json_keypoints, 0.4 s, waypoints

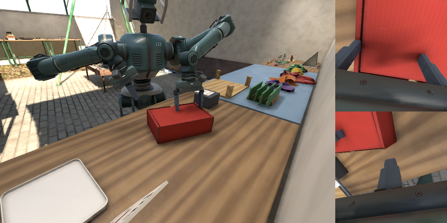R 387 -121 139, 9 42 -90, 4 -91 -42, 0. L 454 111 93, 19 3 -98, 0 -100 -3, 109. Base. Camera 1017 -212 398, -83 32 -46, 34 94 3
{"right": {"points": [376.1, -171.4, 247.0, 386.3, -111.6, 143.0, 387.1, -129.7, 134.6]}, "left": {"points": [431.0, 107.6, 210.5, 453.6, 46.6, 90.8, 454.0, 175.5, 94.7]}, "base": [0.0, 0.0, 0.000]}

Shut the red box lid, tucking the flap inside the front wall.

{"right": {"points": [376.2, -170.8, 246.0, 386.6, -110.9, 142.1, 387.5, -129.4, 133.5]}, "left": {"points": [437.4, 121.8, 253.3, 462.8, 79.5, 135.1, 459.9, 169.2, 136.4]}, "base": [0.1, 0.0, 0.000]}
